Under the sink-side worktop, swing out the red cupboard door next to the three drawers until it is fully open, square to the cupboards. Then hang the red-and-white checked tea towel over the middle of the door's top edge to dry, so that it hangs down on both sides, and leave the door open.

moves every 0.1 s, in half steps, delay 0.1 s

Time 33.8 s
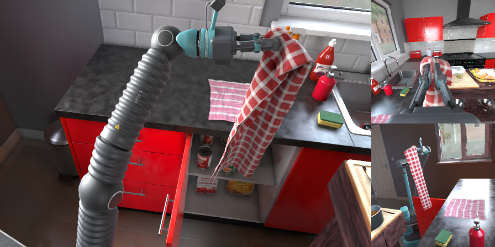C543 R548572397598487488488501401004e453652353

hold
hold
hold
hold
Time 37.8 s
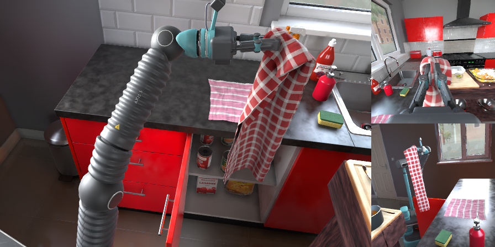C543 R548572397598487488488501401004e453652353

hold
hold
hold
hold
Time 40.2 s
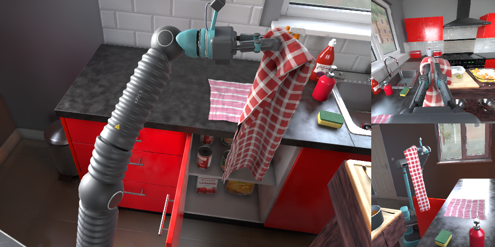C543 R548572397598487488488501401004e452651352

R482532500501500504500
R474548504501500506500
R464564505501500510500
R458578506502500512500
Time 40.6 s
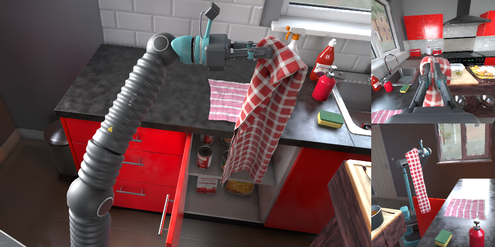C543 R543580397599490488488501401004e445649343

R454588506502500514500
R452590506502500514500
R454592506502500514500
R454592506502500514500
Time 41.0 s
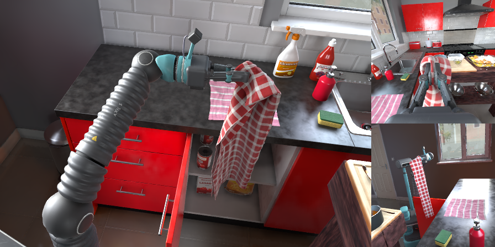C543 R533599399599499488488501401004e437648330

R452592506502502514500
R452592506502502514500
R452592506502500514500
R452592506502500514500
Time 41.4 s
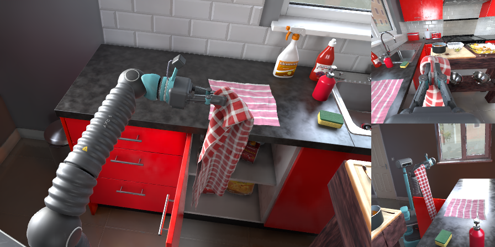C543 R523619400599508487487501401004e434649322

R452590506500500514500
R450590507500500516500
R445586508502502516500
R441584510502502514500
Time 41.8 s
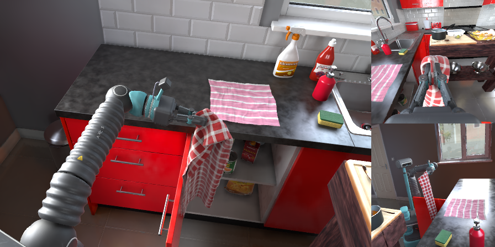C543 R512639401598518488487500401004e435650316

R435580511502500514500
R431574509502500514500
R425570510502500514500
R423568513502502514500
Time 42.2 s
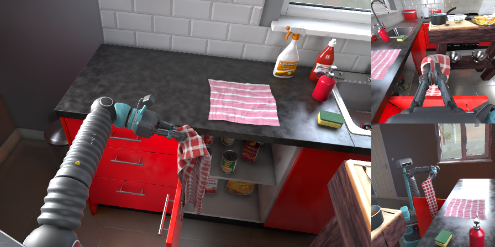C543 R498656403596527488487500401004e437650314

R423568513502502514500
R423568513502500514500
R425570510502500516500
R433576511502502516500
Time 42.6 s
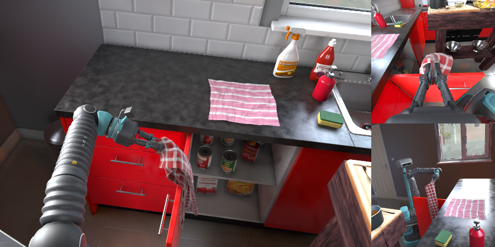C543 R481670405593535488487500401004e440649317

R449582509500502514500
R465584507500500514500
R480586505502500514500
R494586503502500514500
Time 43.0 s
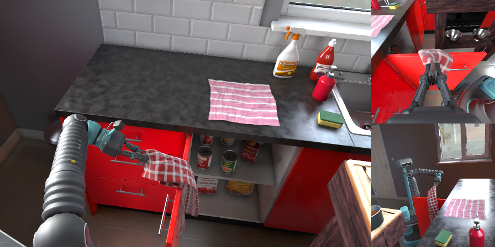C543 R471688407589544488487500401004e440649321

R504586499502500512500
R508586499502500512495
R510584499502500512500
R512584498502500512500
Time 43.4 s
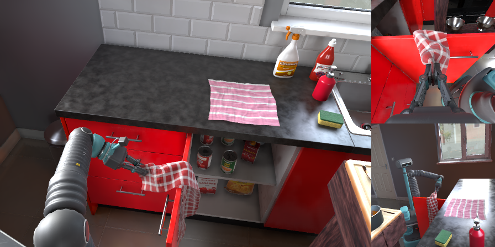C543 R472707407585551488487499401004e439649323

R514584498502500512500
R514584498502500512500
R514584498504500512500
R512584498502500512500
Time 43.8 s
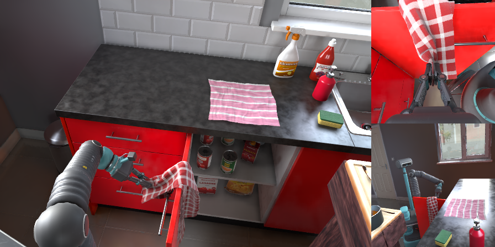C543 R475725406581558488486499401003e438649328

R512584498502498512500
R512584498501500510500
R512584498501500510500
R512582498502500512500
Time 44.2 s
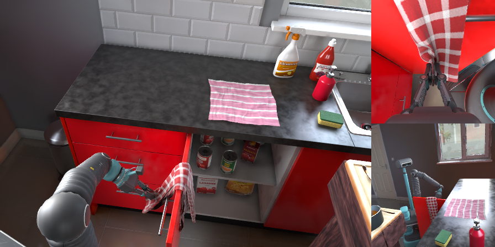C543 R478743406576564489486499401003e437649337

R512572498503500510500
R510560499503500508500
R504542499501498506500
R502524500501500504500
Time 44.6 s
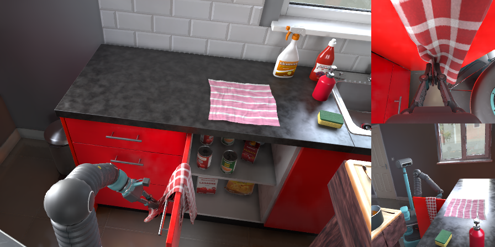C543 R480758406572569490486500401003e438649345

R502510500500500502500
hold
hold
hold
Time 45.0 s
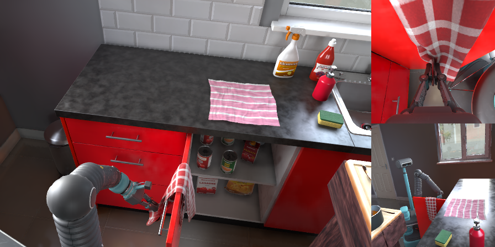C543 R480760406571569490487499401003e438649345

hold
hold
hold
hold
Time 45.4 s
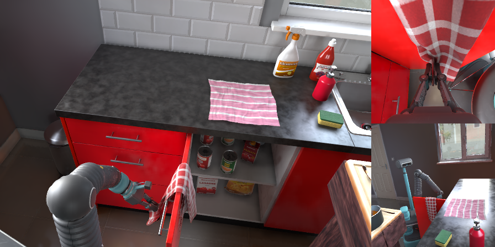C543 R480760406571569490487499401003e438649345

hold
hold
hold
hold
hold
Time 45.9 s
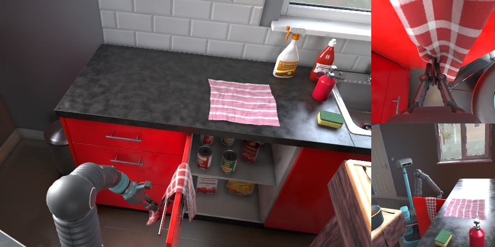C543 R480760406571569490487499401003e438649345

R500502500500500500540
R500502500500500500540
R500500500500500500540
R500500500500500500540
R500500500500500500527
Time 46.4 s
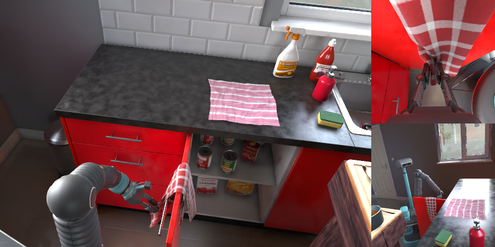C543 R480760406571569490487499401032e438649346

hold
hold
R496496501
R488490502500500502504
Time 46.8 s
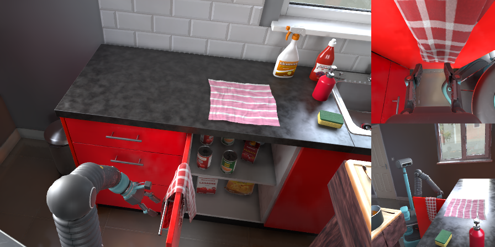C543 R480760406571569490487499401050e438649345

R475478505
R461466511500500500510
R454454514
R454444516500500500518
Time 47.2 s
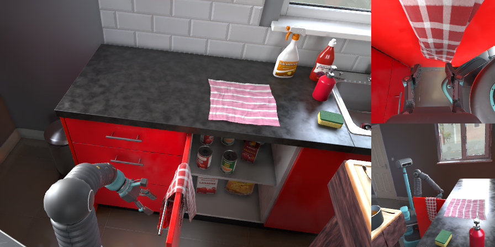C543 R474755407571570490487500401064e437649341

R458434518
R462428517500502500520
R470430516
R476436515500500500509
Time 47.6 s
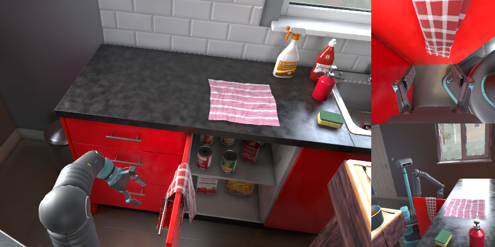C543 R465740411571570490487500401091e437649335

R482450513
R487466508
R495482505
hold
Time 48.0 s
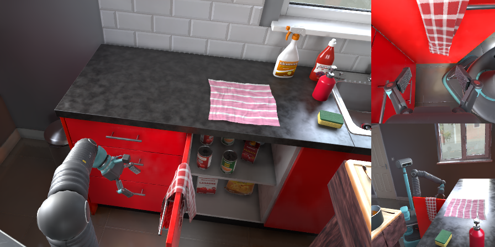C543 R461730413571570491487500401096e437648333

hold
hold
hold
hold
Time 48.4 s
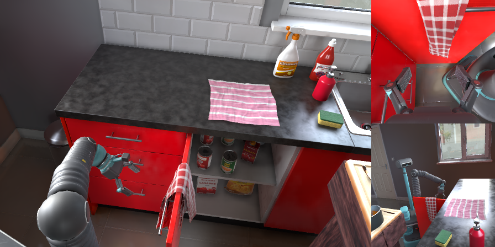C543 R461730413571570490487500401096e437648333

hold
hold
hold
hold
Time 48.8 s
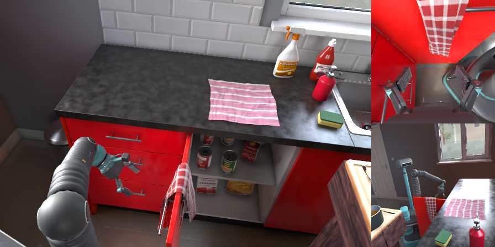C543 R461730413571570490487500401096e437648333

hold
hold
hold
hold
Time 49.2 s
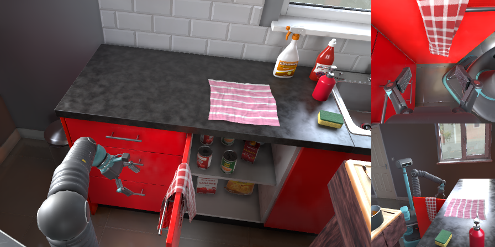C543 R461730413571570490487500401096e437648333

hold
hold
hold
hold
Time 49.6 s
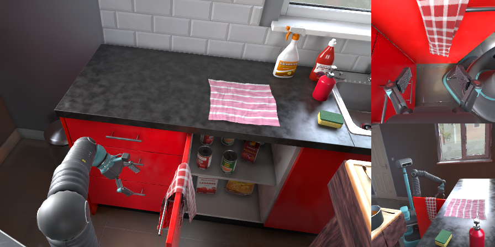C543 R461730413571570490487500401096e437648333

done
